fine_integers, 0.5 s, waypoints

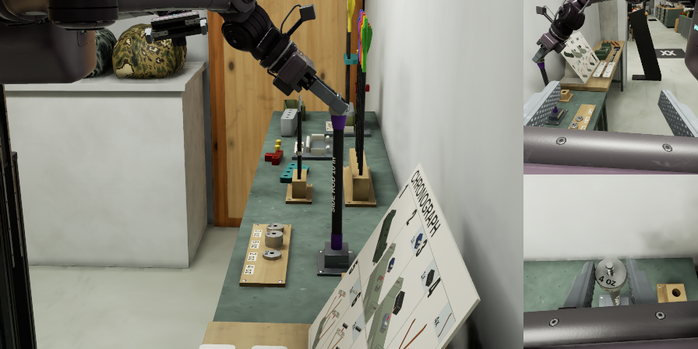R 615 -236 303, 76 -2 -65, -2 -100 0, 34. L 296 156 382, 9 -99 -7, -99 -8 -14, 110. Base. Camera 478 -1564 583, 0 96 -29, 100 0 -1
61460,-23589,30348,28422,-284,13145,3389,29625,15582,38240,12660,-13251,13383,11000,0,0,0

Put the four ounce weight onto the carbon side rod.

61492,-23609,30274,28429,-265,13114,5287,29625,15575,38237,12661,-13253,13383,11000,5,-1,1
